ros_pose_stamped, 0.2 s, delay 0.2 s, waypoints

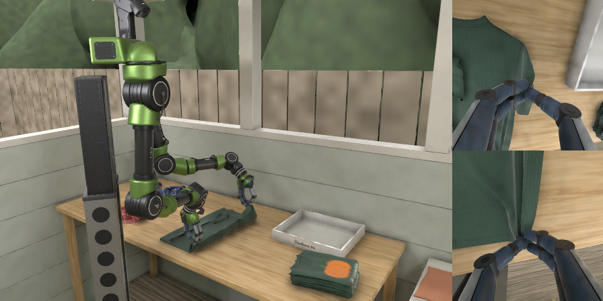R 246 9 858, 12 -15 -98, 62 -76 19, 0, tips 0 -8 145, 12 4 146, -12 5 146. L 553 193 929, 12 -15 -98, 62 -76 19, 0, tips 0 4 141, 12 -7 144, -12 -8 145. Base. Camera 53 -1507 1659, 22 94 -25, 97 -23 -2
right_pose: {position: {x: 0.2461, y: 0.0088, z: 0.8583}, orientation: {x: 0.937, y: 0.334, z: 0.033, w: 0.092}}
right_gripper: {position: 0.0000}
right_thumb: {thumb_x: 0.0000, thumb_y: -0.0083, thumb_z: 0.1449}
right_index: {index_x: 0.0115, index_y: 0.0037, index_z: 0.1463}
right_middle: {middle_x: -0.0115, middle_y: 0.0048, middle_z: 0.1464}
left_pose: {position: {x: 0.5528, y: 0.1935, z: 0.9287}, orientation: {x: 0.937, y: 0.336, z: 0.033, w: 0.090}}
left_gripper: {position: 0.0000}
left_thumb: {thumb_x: 0.0000, thumb_y: 0.0040, thumb_z: 0.1414}
left_index: {index_x: 0.0115, index_y: -0.0072, index_z: 0.1445}
left_middle: {middle_x: -0.0115, middle_y: -0.0078, middle_z: 0.1450}
base: {forward: 0.0000, left: 0.0000, turn_left: 0.000}

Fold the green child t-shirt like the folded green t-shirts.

right_pose: {position: {x: 0.2283, y: 0.0317, z: 0.8629}, orientation: {x: 0.932, y: 0.332, z: 0.046, w: 0.136}}
right_gripper: {position: 0.0002}
right_thumb: {thumb_x: 0.0000, thumb_y: 0.0148, thumb_z: 0.1319}
right_index: {index_x: 0.0115, index_y: -0.0134, index_z: 0.1372}
right_middle: {middle_x: -0.0115, middle_y: -0.0128, middle_z: 0.1372}
left_pose: {position: {x: 0.5048, y: 0.2522, z: 0.9365}, orientation: {x: 0.932, y: 0.335, z: 0.046, w: 0.133}}
left_thumb: {thumb_x: 0.0000, thumb_y: -0.0100, thumb_z: 0.1343}
left_index: {index_x: 0.0115, index_y: 0.0056, index_z: 0.1384}
left_middle: {middle_x: -0.0115, middle_y: 0.0059, middle_z: 0.1388}
base: {forward: 0.0007, left: 0.0001, turn_left: -0.001}
